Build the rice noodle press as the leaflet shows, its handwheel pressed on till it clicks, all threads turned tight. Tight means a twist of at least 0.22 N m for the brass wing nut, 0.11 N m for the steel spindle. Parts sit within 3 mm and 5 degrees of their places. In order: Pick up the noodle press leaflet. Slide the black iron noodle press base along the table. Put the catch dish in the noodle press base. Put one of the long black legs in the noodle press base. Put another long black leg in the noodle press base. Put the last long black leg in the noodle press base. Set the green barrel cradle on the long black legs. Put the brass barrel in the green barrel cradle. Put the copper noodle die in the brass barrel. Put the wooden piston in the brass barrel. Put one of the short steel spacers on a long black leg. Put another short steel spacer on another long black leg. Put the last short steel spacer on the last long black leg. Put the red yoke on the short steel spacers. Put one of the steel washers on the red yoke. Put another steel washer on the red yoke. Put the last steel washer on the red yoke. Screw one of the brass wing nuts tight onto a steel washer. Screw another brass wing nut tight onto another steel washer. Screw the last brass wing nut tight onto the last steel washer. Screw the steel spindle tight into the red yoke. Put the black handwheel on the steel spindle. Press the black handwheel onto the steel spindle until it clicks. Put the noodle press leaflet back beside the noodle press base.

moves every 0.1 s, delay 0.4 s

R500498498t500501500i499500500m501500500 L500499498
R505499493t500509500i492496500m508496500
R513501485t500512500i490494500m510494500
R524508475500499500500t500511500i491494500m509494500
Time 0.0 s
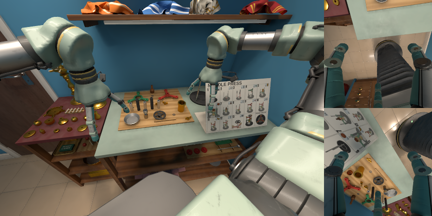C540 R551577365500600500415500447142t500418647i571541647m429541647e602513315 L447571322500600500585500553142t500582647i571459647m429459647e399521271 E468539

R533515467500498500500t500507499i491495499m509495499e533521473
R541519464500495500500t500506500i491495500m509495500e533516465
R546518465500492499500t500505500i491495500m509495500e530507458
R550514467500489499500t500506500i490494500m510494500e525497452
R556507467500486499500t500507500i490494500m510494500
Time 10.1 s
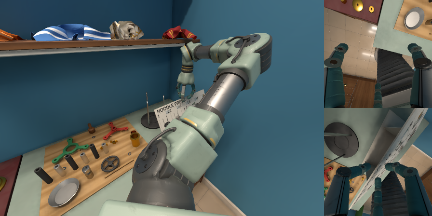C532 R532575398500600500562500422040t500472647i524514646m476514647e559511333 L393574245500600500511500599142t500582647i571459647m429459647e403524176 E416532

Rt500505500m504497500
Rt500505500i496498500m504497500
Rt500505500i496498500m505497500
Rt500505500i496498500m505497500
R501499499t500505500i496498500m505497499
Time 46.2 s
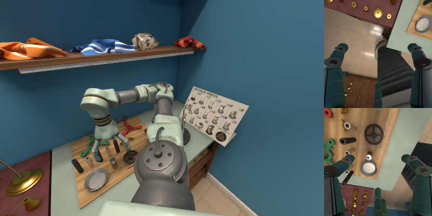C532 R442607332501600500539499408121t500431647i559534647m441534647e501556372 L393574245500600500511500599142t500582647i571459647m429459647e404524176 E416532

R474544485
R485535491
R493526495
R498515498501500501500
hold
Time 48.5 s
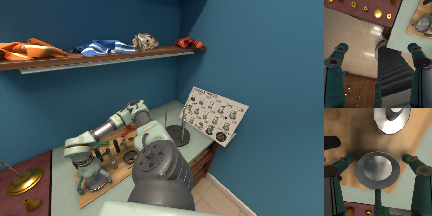C532 R419649321500600500539500408120t500433647i559534647m441534647e471576365 L394574245500600500511500599142t500582647i571459647m429459647e404524176 E416532

Rt500505500i491494500m499500500
Rt500497500i498499500m502499500
Rt500501500i497498499m506496499
Ri498499499m508495499
Rt500506500i492496499m510495499
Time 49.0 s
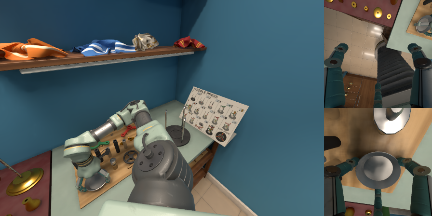C532 R419649321500600500539500408092t500445647i547527647m454527647e471576365 L394574245500600500511500599142t500582647i571459647m429459647e404524176 E416532

R501494499t500507500i491495500
R501488499t500507500m506496500
R501481499
R501479499i493495499
R501483499
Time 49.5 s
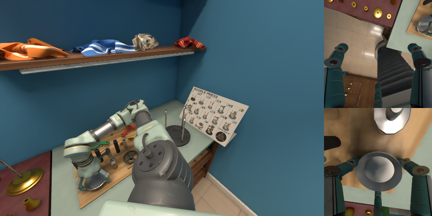C532 R419649321500600500539500408086t500445647i543524646m458524646e471576365 L394574245500600500511500599142t500582647i571459647m429459647e404524176 E416532

hold
hold
Ri494494499
hold
R502497499
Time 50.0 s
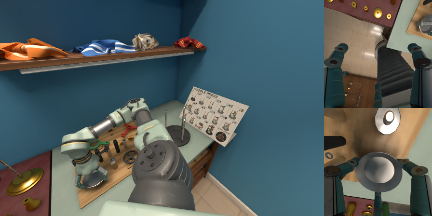C532 R419643321500600500539500408084t500445647i541524647m458524647e472574366 L394574245500600500511500599142t500582647i571459647m429459647e404524176 E416532

R507487498
R515474499
R527458503500499500500
R538449509500498500500
R550446520500496500500
R557450531500495500500
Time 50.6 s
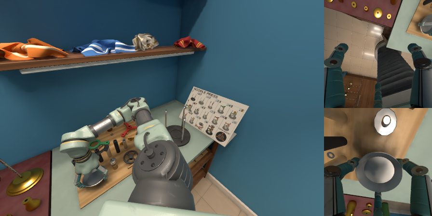C532 R420640321500600500539500408084t500445647i542524647m459524647e472573366 L394574245500600500511500599142t500582647i571459647m429459647e404524176 E416532

R561455540500493500500
R562460544500492500500
R562464547500491499500i494493499m505496499
R562467548500491499500e589478485
R562468549500491499500e585479477
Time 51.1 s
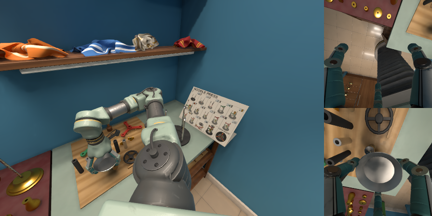C532 R437620329500600500543500410084t500445647i542524647m459524647e489562372 L394574245500600500511500599142t500582647i571459647m429459647e404524176 E416532

R563469550500491500500e582480470
R563470551500491500500e573479466
R564471552500491500500
R564473551501490500500i494494499m503497500
R564475552501490499500
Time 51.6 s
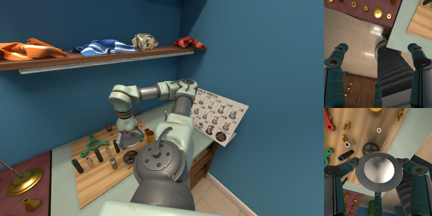C532 R463606349500600500554500416084t500445647i542523647m459524646e528551368 L393574245500600500511500599142t500582647i571459647m429459647e404524176 E416532

R564477552501490499500
R564480553501491499500e526477471
R565486553501492500500e519484477
R565493552501492500500e513490484
R560503547501493500500e508497491
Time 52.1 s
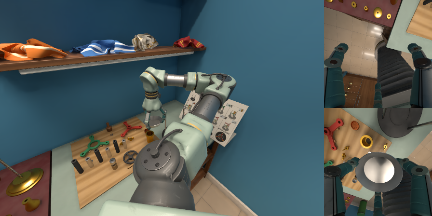C532 R489595371500600499565500424084t500445647i542523647m459524646e555541352 L393574245500600500511500599142t500582647i571459647m429459647e403524176 E416532

R552513540
R538528529500497500500
R526543520
R514560511
R507572505501499499500e502544508
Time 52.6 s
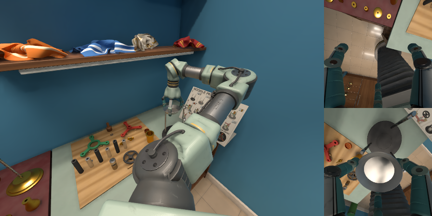C532 R516592393500600500573500431084t500445647i542523647m459524646e564534342 L393574245500600500511500599142t500582647i571459647m429459647e403524176 E416532

R502578500e500549509
R501577499e499549507
R500568498
R500557498m503496500
R500542498
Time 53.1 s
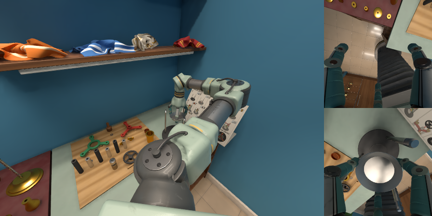C532 R525614401500600499574500433084t500445647i542523647m459524646e565544343 L393574245500600500511500599142t500582647i571459647m429459647e403524176 E416532

R501529499
R501515499
hold
hold
hold
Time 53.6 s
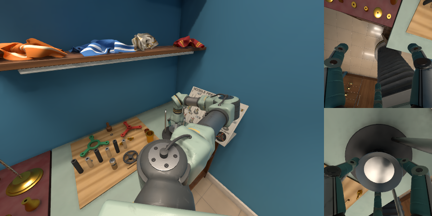C532 R525639400500600500574500433084t500445647i542523647m458523647e565560345 L393574245500600500511500599142t500582647i571459647m429459647e403524176 E416532

R501501499
R501505499
R501508500
R500508500e497509502
R500505500
hold
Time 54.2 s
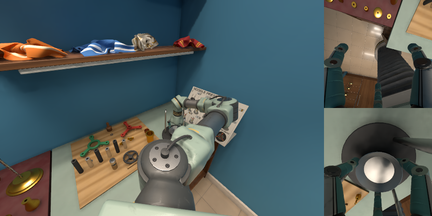C532 R525644400500600500574500433084t500445647i542523647m458523647e564563346 L393574245500600500511500599142t500582647i571459647m429459647e403524176 E416532

hold
hold
Rt500503500i497497500m502498500
Rt500501500i499500500m500500501
R501499499t500499500i501501500m499501500
Rt500497500i503501500m498501500
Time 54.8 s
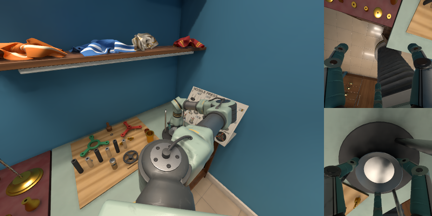C532 R525647401500600500574500433085t500445647i542523647m458523647e564565346 L393574245500600500511500599142t500582647i571459647m429459647e403524176 E416532

Rt500496500i504501500m497502500
Rt500492500i510505500m490506500
Rt500489500i513508500m487508500
Rt500494500i510507500
hold
Rt500501500
hold
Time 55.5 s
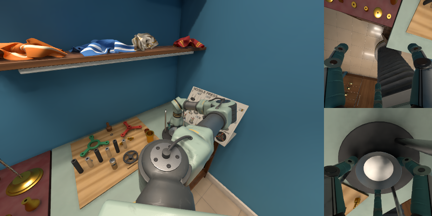C532 R525647401500600500574500433101t500437647i550527647m451528647e564565346 L393574245500600500511500599142t500582647i571459647m429459647e403524176 E416532

hold
R501491499
R501479499
R501461499
R501443499e504469497 Le500499502
R501430499e503463497
R501424499e502461496
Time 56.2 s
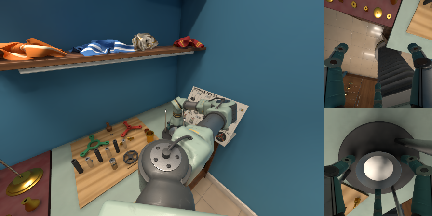C532 R525647401500600500574500433115t500434647i557533647m443532647e564565346 L393574245500600500511500599142t500582647i571459647m429459647e403524176 E416532

R499429499t500509500i493496500m506497500
R497439499t500513500i490494500m509495500
R487452499i490494500m509495500
R474464499i490494500m509495500
R456475494t500503500i490494500m510495500e480492517
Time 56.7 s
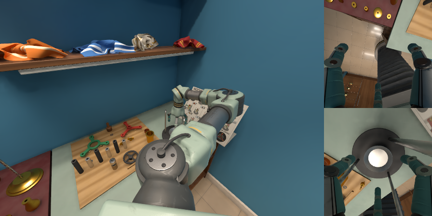C532 R525625401500600500574500433115t500434647i557533647m443532647e566553344 L393574245500600500511500599142t500582647i571459647m429459647e403524176 E416532

R440484484t500504500i490494500m510495500
R430492474t500506500i489494500m510494500
R426498466t500508500i489494500m510494500
R425502463t500511500i489494500m511494500e465511528
R425505462t500512500i490495500m511494500e460516530
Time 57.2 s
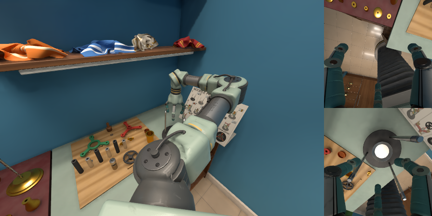C532 R517605401500600500574500433086t500447647i543524647m456525647e562541346 L393574245500600500511500599142t500582647i571459647m429459647e403524176 E416532

R424506463t500513500i495497500m505497500
R424508464t500512500i496498500m505497500
R424509465t500510497i487492495m514492495
R424511465t500503500i499499500m502498500
R425512465t500501500m499501500
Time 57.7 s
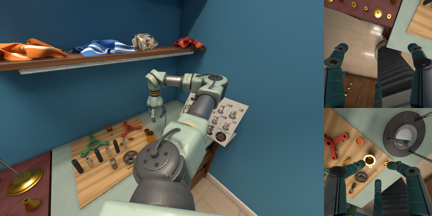C532 R487604388501600500574499433053t500461647i527516647m472517647e550543357 L393574245500600500511500599142t500582647i571459647m429459647e403524176 E416532

R427515466
R434518470
R445521474
R460522481
R476521487
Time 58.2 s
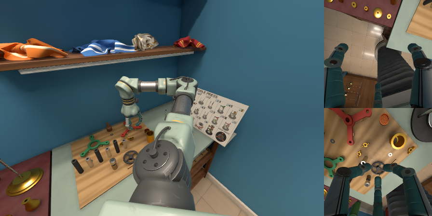C532 R454609374501600500574499433035t500473646i521512646m479512646e524550369 L393574245500600500511500599142t500582647i571459647m429459647e404524176 E416532

R489517493
hold
hold
R501499499
hold
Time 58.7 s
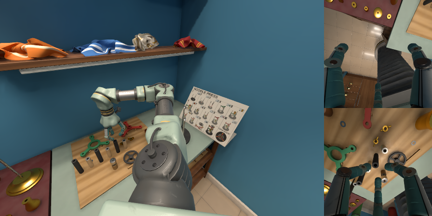C532 R432618364501600500574499433038t500473646i523513647m477514646e502558372 L394574245500600500511500599142t500582647i571459647m429459647e404524176 E416532

hold
R501509499
R501519500
R501525500
R500522500
R500514499
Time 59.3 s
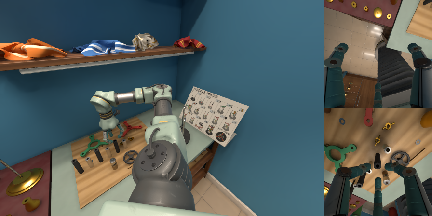C532 R431620363500600500574500433038t500473646i523513647m477514646e501559372 L393574245500600500511500599142t500582647i571459647m429459647e404524176 E416532

R501506498
hold
Rt500504500i496498500m503498500
Rt500511500i490494500m510494500
Rt500509500i493496500m507495500
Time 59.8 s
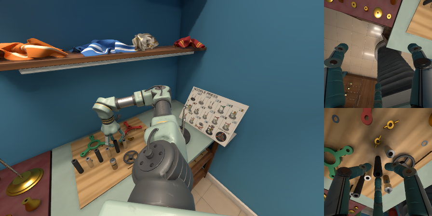C532 R430629363500600500574500433038t500473646i523513647m477514646e500560372 L393574245500600500511500599142t500582647i571459647m429459647e404524176 E416532

Rt500504499i494497498m505497498
Rt500508497i488493494m511494495
Rt500509496i487493494m512493494
R501497499t500507497i491495496m509495496
R501492499t500508497i490494495m510495496
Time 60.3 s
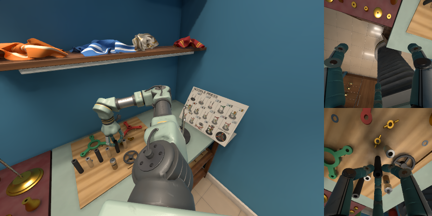C532 R431630363500600500574500433021t500482646i516509647m484509647e500560372 L393574245500600500511500599142t500582647i571459647m429459647e404524176 E416532

R501486499m510495495
R501479499i489494494
R501476499t500508496m511494494
R501480499t500509496i488493494m512494494
R500487499t500511495i486492492m513493493
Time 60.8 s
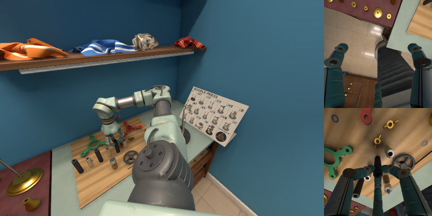C532 R431629363500600500574500433016t500483646i514508646m486508646e500560372 L393574245500600500511500599142t500582647i571459647m429459647e404524176 E416532

Rt500511494i485491491m514492492
hold
hold
R506487497t500511495
R514475497500502500500
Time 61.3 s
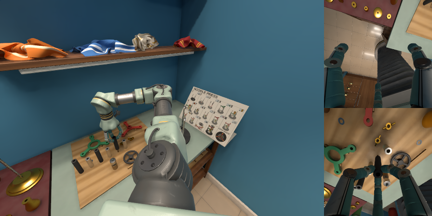C532 R431622363500600500574500433016t500484646i514508646m486508646e501559372 L393574245500600500511500599142t500582647i571459647m429459647e404524176 E416532

R527460498500508500500
R541453501500515500500
R553451507500525500500e549486496
R561454515500534500500e556487491
R566459522500540500500
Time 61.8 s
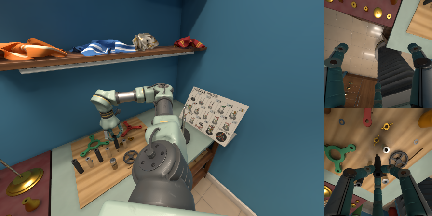C532 R433618363500600500574500432016t500484646i514508646m486508645e502558372 L394574245500600500511500599142t500582647i571459647m429459647e404524175 E416532

R568463527500543500500
R568466529500545500500
R568468531500546499500
R568469532500547499500e548488476
R569470533500547499500e542489476
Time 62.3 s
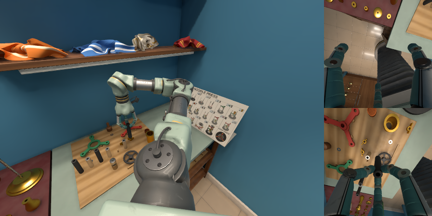C532 R453601367500600500545500411016t500484646i513508646m486508645e523552369 L393574245500600500511500599142t500582647i571459647m429459647e404524176 E416532

R568472534500547500500
R568473535500547500500
R568474536500547499500
R568474537500547499500
R567475538501546499500
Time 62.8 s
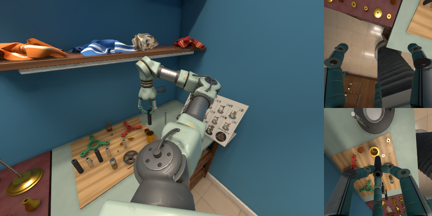C532 R484587382500600500473500404016t500484646i513508646m486508645e546546359 L393574245500600500511500599142t500582647i571459647m429459647e404524176 E416532

R566476539501545499500m515493492
R564479539501541499500e500486496
R560483538500537500500
R552489534501528500500
R543495528501518499500
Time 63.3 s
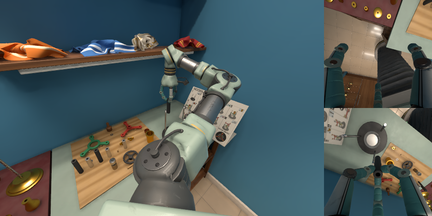C532 R509577397500600499422499438016t500484646i513508646m486508645e557539350 L393574245500600500511500599142t500582647i571459647m429459647e403524176 E416532

R530503519501509499500
R519508511
R509508505
hold
R501500499
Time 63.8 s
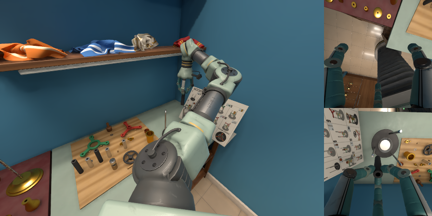C532 R535572413500600500401500485016t500484646i514508646m486508645e556534349 L393574245500600500511500599142t500582647i571459647m429459647e403524175 E416532

hold
hold
hold
R501500498
R500503498
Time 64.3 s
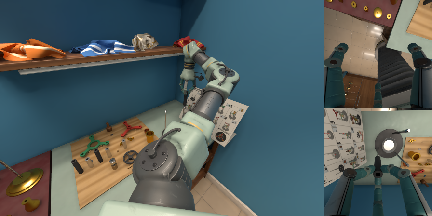C532 R538575416500600500401500486016t500484646i514508646m486508645e555535350 L393574245500600500511500599142t500582647i571459647m429459647e403524175 E416532

R500505498
R500505498
R501504498
R501503499
R501503499
R501503499
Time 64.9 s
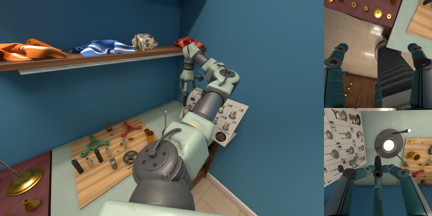C532 R538576416500600500401500486016t500484646i514508646m486508645e556536350 L393574245500600500511500599142t500582647i571459647m429459647e403524175 E416532

R501502498
hold
hold
hold
R501503499
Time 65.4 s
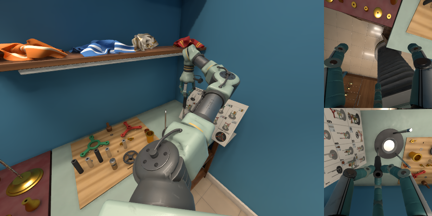C532 R538578416500600500401500486016t500484646i514508646m486508645e557538350 L393574245500600500511500599142t500582647i571459647m429459647e403524175 E416532

R501509499
R501516499
R501522499
R501531499
R502540499e504533502
R501546498e504538502
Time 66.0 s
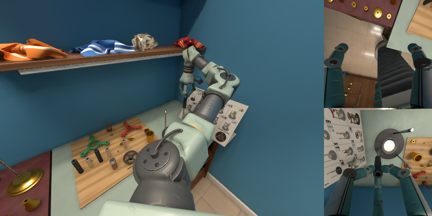C532 R538580416500600500401500486016t500484646i514508646m486508645e557540350 L393574245500600500511500599142t500582647i571459647m429459647e403524175 E416532

R501549498
R501549499
R501549499
R501546499
R501541498
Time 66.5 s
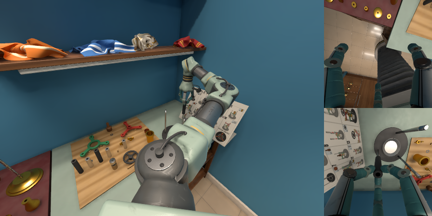C532 R538594416500600500401500486016t500484646i514508646m486508645e559550350 L393574245500600500511500599142t500582647i571459647m429459647e403524176 E416532

R501532499
R501522499e497518500
R501512499
hold
hold
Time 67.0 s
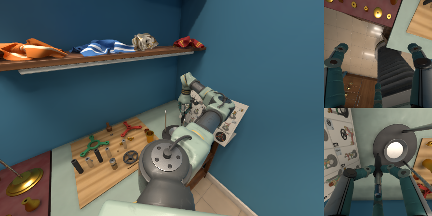C532 R538615416500600500401500486016t500484646i514507646m486508645e560564349 L393574245500600500511500599142t500582647i571459647m429459647e403524175 E416532

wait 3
Rt500506497i492496496m507496496
Rt500501500i499500500m501500500
Rt500498500i501501500m499501500
Rt500497500i502501500m498501500
Rt500496499i503501499m497502499
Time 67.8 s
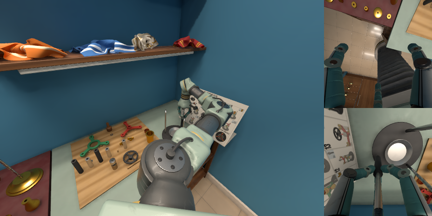C532 R538622416500600500401500486016t500484646i514507646m486508645e560569349 L393574245500600500511500599142t500582647i571459647m429459647e403524175 E416532

Rt500496500i504502500m496502500
Rt500496501i504502501m496502501
Ri503502501
R501492499m498501501
R501481498
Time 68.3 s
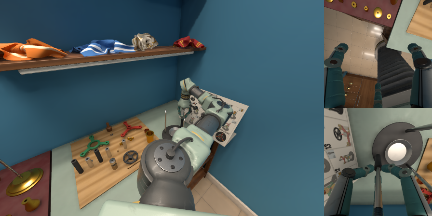C532 R538622416500600500401500486022t500480646i516509646m484509646e560569349 L393574245500600500511500599142t500582647i571459647m429459647e403524176 E416532

R501464498
R501449498
R500440499t500496500i503502500m497502500e496462505 Le500500503
R500440499e494464505
R496449497e494469504
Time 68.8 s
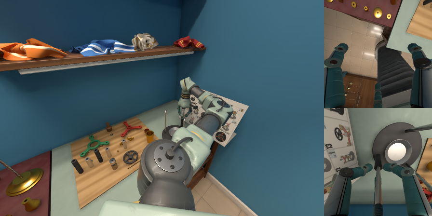C532 R538620416500600500401500486030t500477647i520511647m480512647e560568349 L393574245500600500511500599142t500582647i571459647m429459647e403524175 E416532

R490461493
R477473486500499500500
R463484478500497500500
R449493471500494500500
R438499465500491500500e494503505
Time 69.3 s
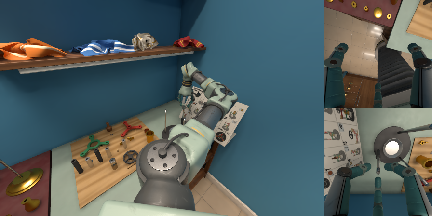C532 R538597416500600500401500486037t500473647i523513647m477513647e560553350 L393574245500600500511500599142t500582647i571459647m429459647e403524176 E416532

R432504462500488501500
R430507460499487501500
R430508460499486501500
R430510460499485500500
R430511461500485500500e466515524
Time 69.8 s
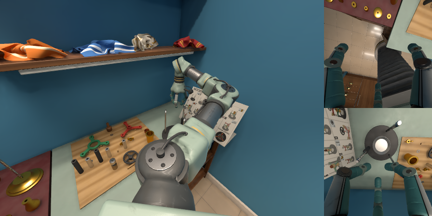C532 R521591407501600501402501481038t500473647i523513647m477513647e559550350 L393574245500600500511500599142t500582647i571459647m429459647e403524176 E416532

R430512461500485501500e460516526
R430512461500485501500e454514527
R431512461499484501500e449510526
R431513461499484500500e444507524 Le500500502
R431513461500484501500e440504521
